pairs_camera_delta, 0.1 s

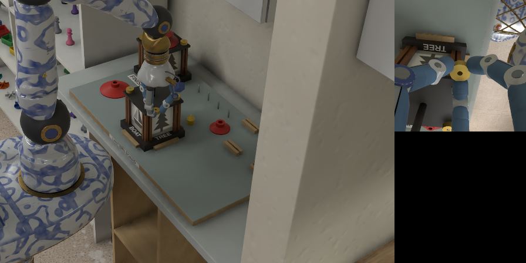R -106 -58 1681, -5 79 61, -98 9 -18, 16, tips 0 -16 147, 14 8 146, -14 8 146. Base. Camera 1173, 5 -78 -62

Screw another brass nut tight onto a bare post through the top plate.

position x=-15 y=-31 z=+14 rotation rx=+1.1 ry=-10.4 rz=-7.8 grip=-15 thumb thumb_x=+0 thumb_y=+11 thumb_z=-5 index index_x=-11 index_y=-8 index_z=-6 middle middle_x=+12 middle_y=-7 middle_z=-6 | base forward=+0 left=+0 turn_left=+0.0
